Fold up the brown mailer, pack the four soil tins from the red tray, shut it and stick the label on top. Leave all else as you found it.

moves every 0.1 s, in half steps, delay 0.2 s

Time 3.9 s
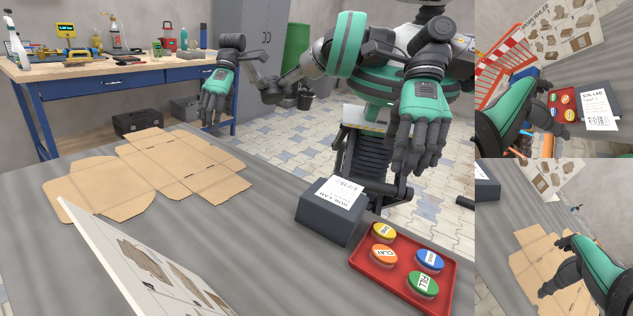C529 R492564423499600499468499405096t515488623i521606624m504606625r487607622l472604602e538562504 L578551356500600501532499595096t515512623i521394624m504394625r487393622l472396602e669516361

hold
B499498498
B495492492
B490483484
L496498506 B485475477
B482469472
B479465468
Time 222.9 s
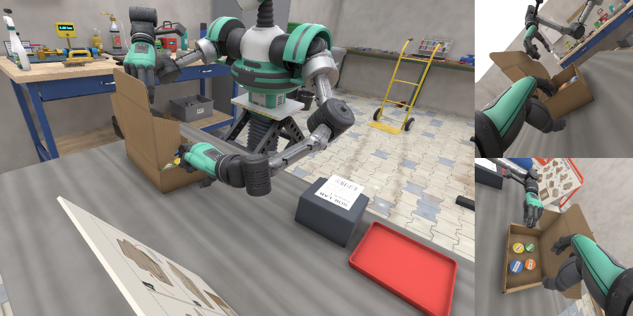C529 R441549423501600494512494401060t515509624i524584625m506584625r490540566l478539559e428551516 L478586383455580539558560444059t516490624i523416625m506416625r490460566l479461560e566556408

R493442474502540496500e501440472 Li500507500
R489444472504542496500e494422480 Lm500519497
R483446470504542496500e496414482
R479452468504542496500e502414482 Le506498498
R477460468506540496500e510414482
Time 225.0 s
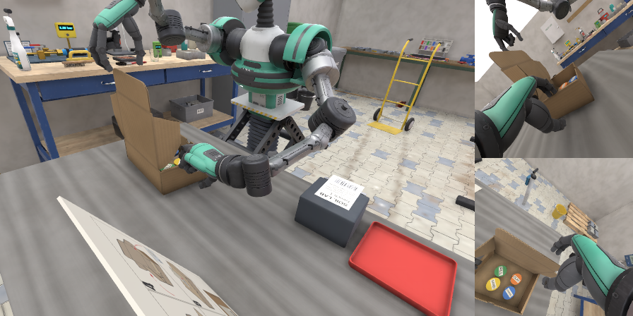C529 R433527406507599507425510434060t515509624i524584625m506584625r490540566l478539559e441512496 L478586383455580539558559445060t516490624i524416625m506416625r490460566l479461560e566555407

hold
hold
R500532494502500498500 Li500505500
R504560498502500496500 Lm500517497
R518560510
R531538525502500498500e472522521
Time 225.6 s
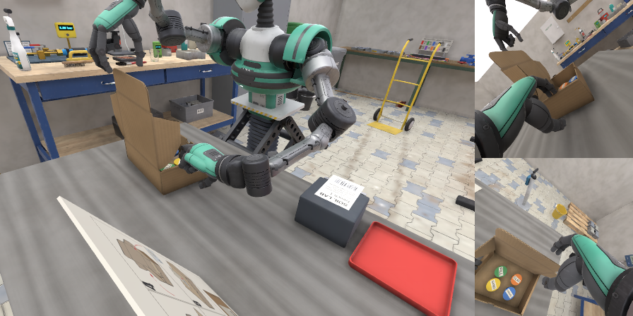C529 R434529406508599507425510434060t515509624i524584625m506584625r490540566l478539559e441514496 L478586383455580539558559444059t516490624i523416625m506416625r490460566l479461560e566555407

R541520533502500498500e471500525 Li500505501
R543518537e469488533
R533524529496500506500e471498529
R524530518486500516500r500501500e471512529
R512534506477500528500i500495500m500495500r500501500
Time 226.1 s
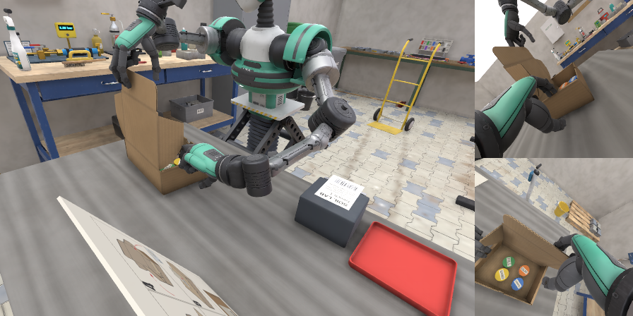C529 R442537413508599507425511434063t515509624i524587625m507587625r490540566l478539559e433518502 L478587383455580539558559445060t516490624i524415625m506415625r490460566l479461560e566555407

R502536498471498533500i500494500 Li499507500m499519496
R492538490469498535500i500493500m500493500 Lm499519496
R488540486467500535500
R488544486467500537500i500495500 Li500506500
R488546488467498537500m499497500r500500501 Lm500518496
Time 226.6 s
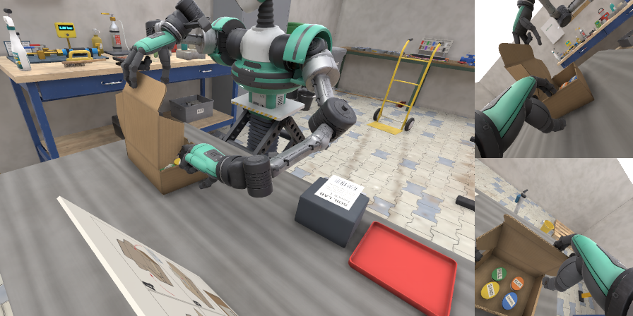C529 R444541415482597484427476436061t515509624i524585625m507585625r490540565l478539559e427521509 L478587383455580539558560445060t516490624i523415625m506415625r490460566l479461560e566556407

R490546490467498535500i500497501e492522512
R492546490467500535500e498522504 Li500506501
R498544492473504529500m500496500e506524492
R506540494482506522500r500501501e514524482 Lm500518497
R516534502500510500500i499495500e516518478
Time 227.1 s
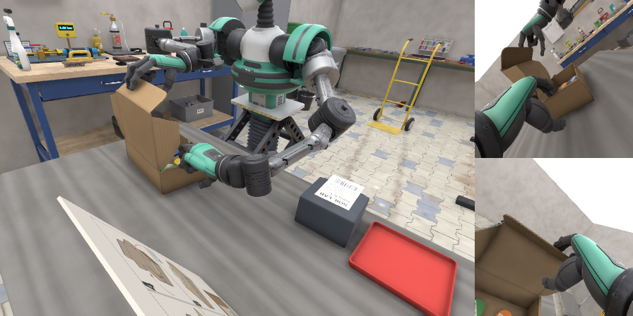C529 R442547413450575457443434451061t515509624i524585626m506585625r490540566l478539559e425526512 L478587383456581539558559445060t516490624i523416625m506415625r490460566l479461560e566556407

R524532507516512480500i499494500e514514480
R514536502525508471500m500494500r500499500e510514488
R502540494525502471500
R500520498520500476500m501492500
R508490504514500484500m501494499
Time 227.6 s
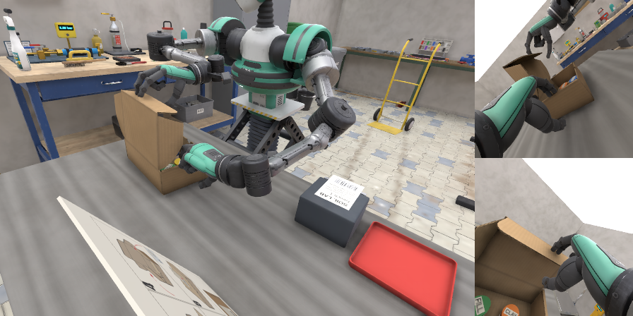C529 R446552415447575460440434456062t515509624i523585626m506588626r490541567l478539559e428529508 L478587383456581539558559444060t516490624i524415626m506416625r490460566l479461560e566556407

R506458504508500490500i500495500m500502500
R500444496506500492500i501496499m500504500 Li500507500
R492438490506502492500i501501499m500505500e502466494
R490442486i500504500m500503500 Lm499517498
R490462488504500498500i500505500m500501500 Lm499517498
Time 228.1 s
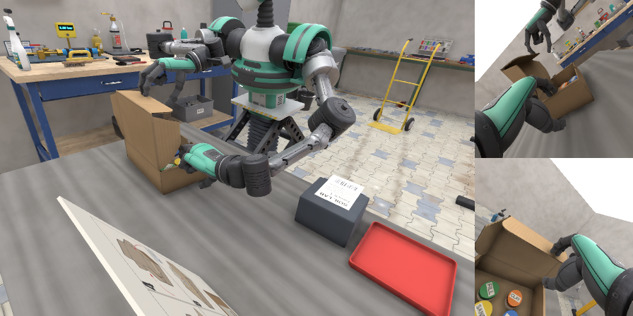C529 R448548417458585468432447450056t515509624i523580625m506582625r490540567l478539559e428528508 L478587383456580539558559445060t516490624i524415626m507416625r490460566l479461560e566555407

hold
Ri500501500
R498504496 Li499508500
R492502498502496498500 Lm499516498
R454496509514482492500
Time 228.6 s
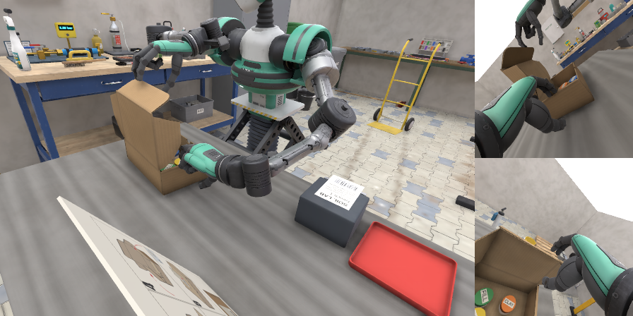C529 R447539416459586470431450448060t515509624i524584625m506585625r490540567l478539559e429523507 L478587383456581539558559444060t516490624i524415625m506416625r490460566l479461560e566556407

R414490520528464487500
R384492516536454483500e448492593 Lm500516498
R374500497538452481500 Lm500516499
R379516467536456479500 Lm500515499
R391536448532458477500
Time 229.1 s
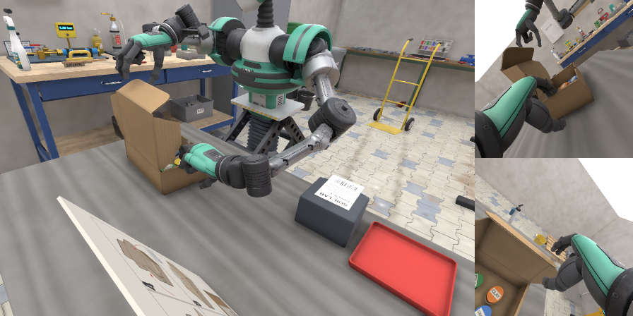C529 R433538419472593478441465428060t515509624i524584625m506585625r490540567l478539559e421523520 L478587383456581539558559444059t516490624i523416625m506417625r490460566l479461560e566556407

R413566442530460477500 Lm499514499
R435588453528462477500 Li500506501
R470592481522470478500 Lm499514499
R498580506514478484500
R506550512508488492500 Li500507500m500514499
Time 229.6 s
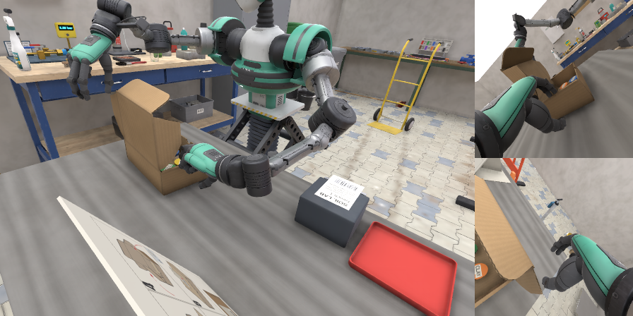C529 R410549411495600501469499405060t515509624i524584625m506585625r490540567l478539559e423524514 L478587383455580539558559444059t516490624i524416625m506416625r490460566l479461560e566555407

hold
Lm500513499
hold
R502504498498500500500
R516502510492498504500e481508536
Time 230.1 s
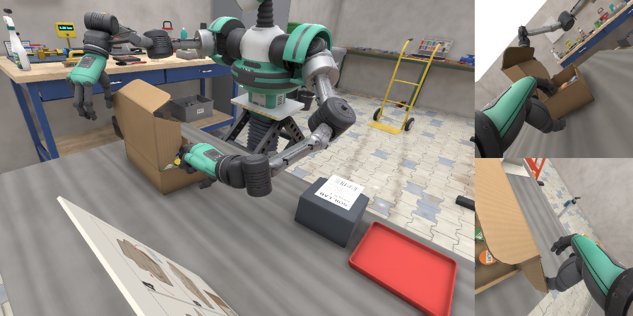C529 R410559413502600507479507403060t515509624i524584625m506585625r490540567l478539559e424528514 L478587383455580539558559445060t516490624i524415626m506416625r490460566l479461560e566555407

R533500527484496510500e467514563
R545502537478494512500e464522581
R551502537472490511500t501499501 Lm499513498
R557504527468486509500 Li499508500
R560502515464484507500
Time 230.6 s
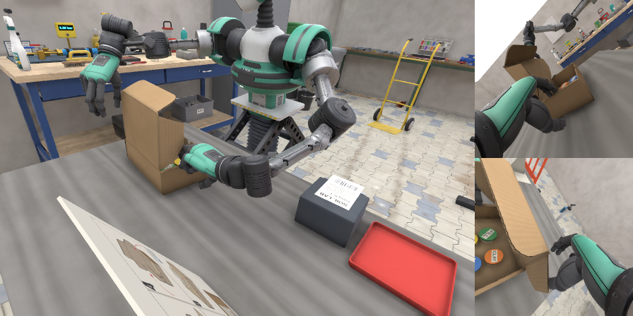C529 R416559417496600497481496402059t514511624i524584625m506585625r490540567l478539559e419531525 L478587382455580539558560445060t516490624i524415625m507415626r490460566l479461560e566556407

R554496489464484501500t503498500 L500534500
R541488469468486495500
R523492470482490494500
R508498482i500499500m500499500r500500499
Rt503511500i500496500m500496499r500501498l501500499 Li500508500
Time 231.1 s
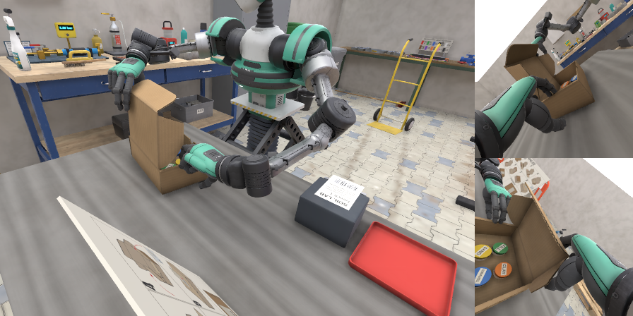C529 R429557419494594466494466406063t513506624i524584625m506585625r490540567l478539559e416539538 L478587383455580539558559445060t516490624i523415625m506415625r490460566l479461560e566556407

Rt502519499i500492500m500492499r500500497l501501497
Rt502524498i500490499m500491498r500500497
R504504500498502500500t502515499i500494500m500496500r500500497l501500497
R522512514494504500500i500494500m500496500r500500497l500500498
R537518529490506500500t501505500m500498501r500500497l500500498 Li500509500
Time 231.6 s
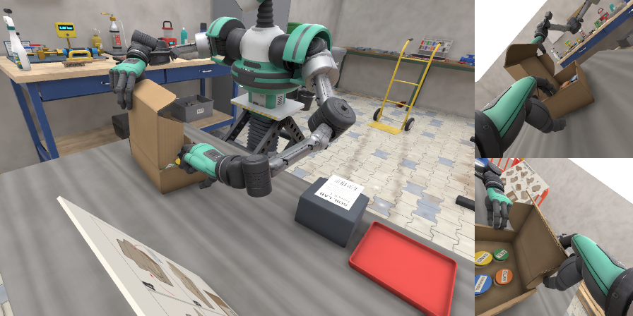C529 R430556417496593464495464407049t513514624i523578625m506577624r490540564l479540557e416540538 L478587383455580539558559445060t516490624i524415625m506415625r490460566l479461560e566556407

R545522537490506498500t501502500i501496500m500499501r500500497l500500498
R547530539486504498500t500501500i502497500m500501501r500501498l500501498 Lm498516498
R545544535478498502500t500501500i502497500m500502500l500501499
R541556533474490503500t500501500r499501501l500500501 Li500511500m498518497
R539566531476486503500t502502500l500500502
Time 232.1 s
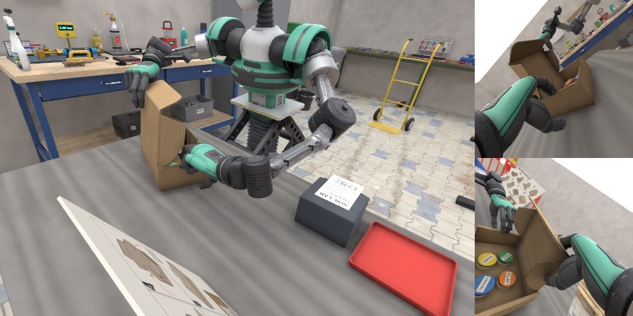C529 R438558425495589455490455411047t513515624i522580625m506574625r490540559l479540553e416545547 L478587383455580539558560444062t516490624i524414625m507413626r490460566l479461560e566556407

R533568525482488504500t502502500i501489501r500500503l500499503 Lm498522495
R516540508488492504500m500501500 Li499513500m498522495
R506518496496496502500i500495500r500500502l501499502
Rr500500502l501500502e498496500 Li498511500m498521496
Lm498522497
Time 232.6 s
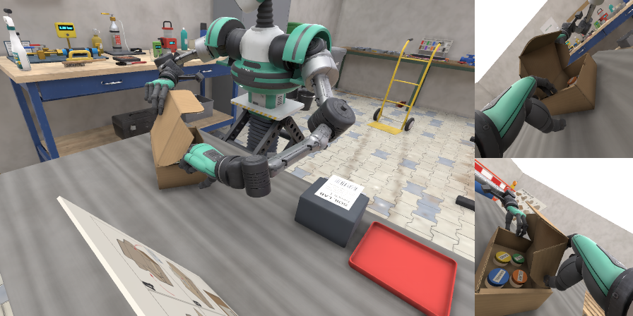C529 R446567432498579438496438422050t513514624i523583625m506576625r490541562l478540556e420555560 L478587384455580539558560444061t516491624i525416625m507413625r490460566l479461560e566556408

Lr499500501
Lm499523497
R500504492506506500500l500500501
R502490492516522500500r500499501 Lm499524496
R504474492526536503500 Lm499524497r500499501
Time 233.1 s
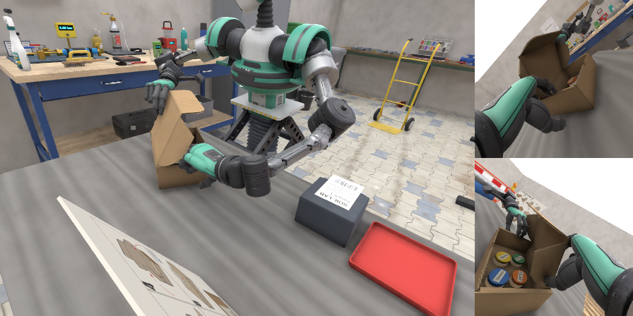C529 R446567432497578438497438422051t514514624i523583625m506577625r490541564l479540558e420555560 L478587384455580539558559444061t516491624i524416626m506412624r490460566l479461560e566556407

R504464492530544505500 Lm499524497
R496462492530542501500t501502500 Li498507499
R478462492532536493500 Lm499523497
R458468495534528485500 Li499505499r500500499
R440482503536522479500t501496500i500507500m500507500
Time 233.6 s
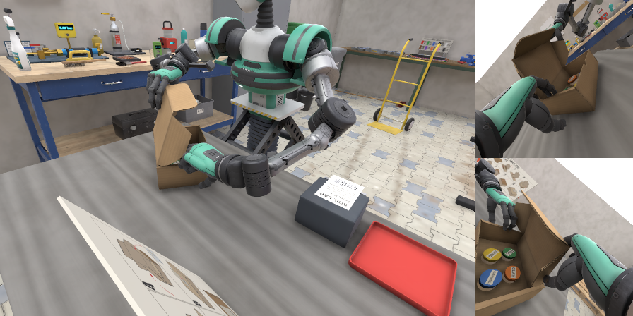C529 R446560433482589459471455415048t514513624i524577625m506577625r490540565l479539559e420554545 L478587383455580539558559444058t516491624i523419626m506415624r490460567l478461560e566556407

R430498509536516477500t501497500i500506500m500506500r500500501l500500501 Li499504500m500523498
R426504508534514479500t501496500i500506500m500506500 Li499504500
R436496511524506485500 Lm499524498
R465466525508488494500t500498500e487474530 Li500504500
R489450534496476502500 Lm499525497
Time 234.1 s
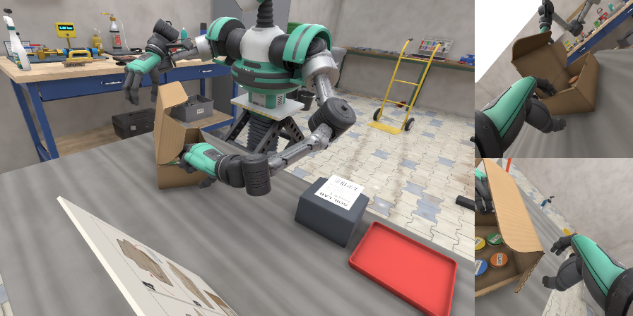C529 R431557436495599490452489413058t515510624i524584625m507583625r490540566l479539559e418547536 L478587383455581539558559444060t516490624i523417625m506414625r490460566l478461560e566556407

R500464522496482504500 Li499504499
hold
Li499503500m499525496
R498504492500500500500 Li500502500
hold
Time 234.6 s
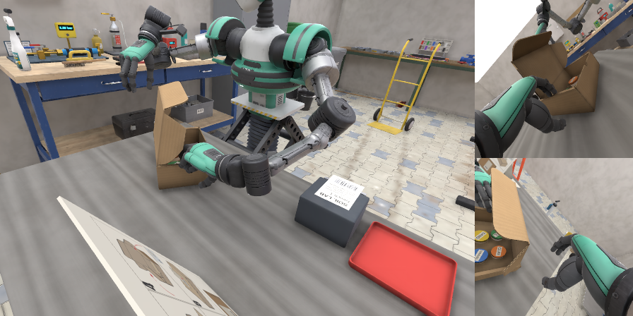C529 R429550442495599489462488408060t515509624i524584625m507584625r490540566l479539559e416543542 L478587383455580539558559444060t516490624i523417625m506414626r490460566l478461560e566556408

Lm499526495
R510500500500494502500t500506500i500496500m500496500 Li500502500
R542494519500476506500t500511500i500490500m500490500
R571488536500460512500t500513500i500488500m500488500 Li500501500
R587490540500456516500t500503500i500496500m500496500 Lm499526495
